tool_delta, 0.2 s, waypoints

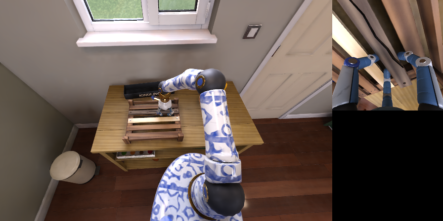R -8 761 517, 0 100 0, 84 0 54, 42, tips 0 -28 145, 29 16 146, -24 12 145. Base. Camera 810, 0 82 58, 100 0 0

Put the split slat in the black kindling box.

R501501483500500500485t500506498i488492496m507500498 B500500500
